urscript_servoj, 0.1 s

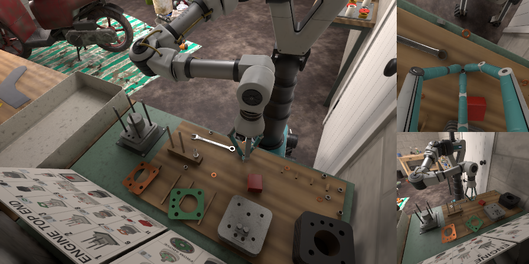R joints 66 42 -80 132 69 -97 14, 431 -87 27, 0 0 -100, 28 96 0, 8, tips 0 -10 199, 9 5 199, -9 5 199. Torso joints 317. Base. Camera 846 -64 662, -57 -25 -78, -32 94 -7
servoj([1.1488, 0.7261, -1.3931, 2.3073, 1.1973, -1.6968, 0.2391])
rq_move(244)
set_thumb([0.000, -0.010, 0.199])
set_index([0.009, 0.005, 0.199])
set_middle([-0.009, 0.005, 0.199])
set_torso([0.317])
set_base([0.000, 0.000, 0.0000])

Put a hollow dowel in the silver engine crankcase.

servoj([1.1542, 0.7254, -1.3880, 2.3122, 1.2066, -1.7026, 0.2437])
rq_move(255)
set_thumb([0.000, -0.005, 0.197])
set_index([0.001, 0.001, 0.196])
set_middle([-0.001, 0.001, 0.196])
set_base([0.000, 0.000, 0.0001])
